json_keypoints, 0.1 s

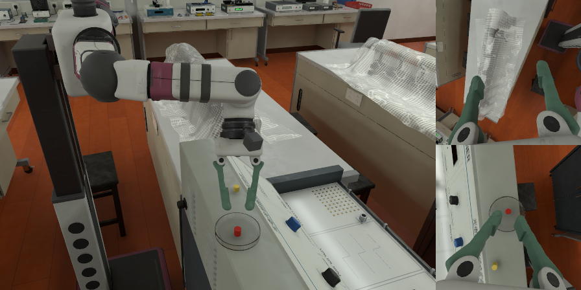R 291 -631 64, -15 -49 -86, -95 32 -2, 25. L 253 291 337, 37 -9 -93, -80 -54 -27, 100. Camera 104 -1075 478, 27 81 -52, 95 -30 1
{"right": {"points": [309.4, -572.2, 166.9, 312.9, -638.4, 64.4, 269.9, -623.7, 63.5]}, "left": {"points": [209.5, 301.0, 448.2, 205.4, 258.3, 321.1, 301.4, 322.9, 352.9]}}

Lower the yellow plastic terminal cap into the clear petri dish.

{"right": {"points": [313.9, -531.0, 168.2, 335.8, -604.4, 70.0, 270.2, -591.2, 68.3]}, "left": {"points": [209.7, 302.2, 448.0, 205.6, 259.3, 320.9, 301.5, 323.9, 352.7]}}
